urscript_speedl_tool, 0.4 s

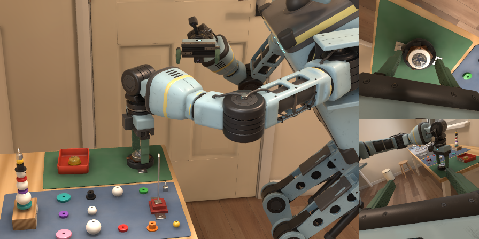R 71 574 1702, -8 7 -99, -100 6 8, 110. L -87 724 1358, 1 100 -1, 34 -1 -94, 72. Camera 758, 1 42 91, 100 -3 0

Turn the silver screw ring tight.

speedl(in_tool([0.000, 0.000, 0.000, 0.00, 0.00, 0.00]), a=5) # right
rq_move(0) # right
speedl(in_tool([0.008, 0.004, -0.144, 0.06, -0.24, 0.00]), a=5) # left
rq_move(69) # left
